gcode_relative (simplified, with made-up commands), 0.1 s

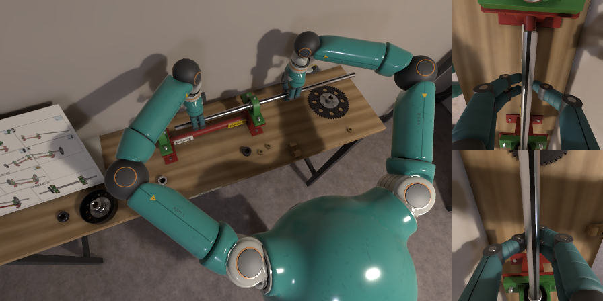R 559 -141 88, 0 2 -100, -100 1 0, 0, tips 0 1 141, 12 3 144, -12 3 144. L 554 212 110, 0 -1 -100, 100 0 0, 13, tips 0 15 145, 12 -15 146, -12 -16 146. Base. Camera 101 279 841, 39 -16 -91, -35 -94 1

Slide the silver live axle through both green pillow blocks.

T1 G91 G1 X-0.5 Y7.8 Z1.0
T2 G91 G1 X-1.0 Y7.8 Z-0.8 A0.0 B0.0 C0.0 S0.0
